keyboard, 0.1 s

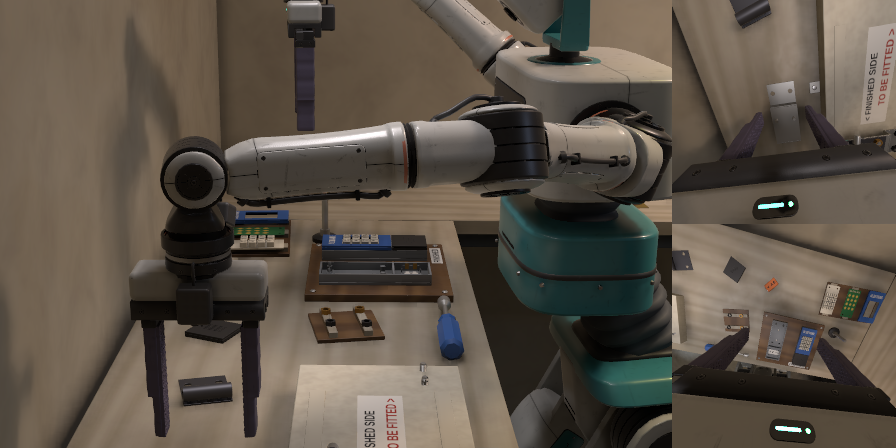R -47 292 1571, 0 100 0, -5 0 100, 128. L -132 498 985, 1 100 0, 100 -1 -3, 78. Base. Camera 560, 0 28 96, 100 0 0

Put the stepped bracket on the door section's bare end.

L> s1
